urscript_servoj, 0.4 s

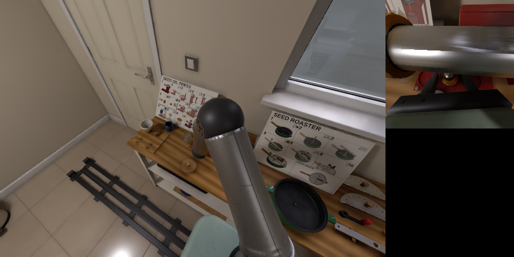R joints -55 46 -6 118 -123 28 -17, 471 355 867, 66 10 -74, 15 -99 0, 55. Torso joints 581. Base. Head 29 49. Camera 0 188 1589, 57 32 -75, 49 -87 0
servoj([-0.9564, 0.8072, -0.1059, 2.0528, -2.1532, 0.4900, -0.2928])
rq_move(127)
set_torso([0.581])
set_base([0.000, 0.000, 0.0000])
set_head([0.5130, 0.8556])

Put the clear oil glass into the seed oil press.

servoj([-0.9780, 0.7661, -0.1084, 2.0908, -2.1243, 0.4933, -0.3079])
rq_move(122)
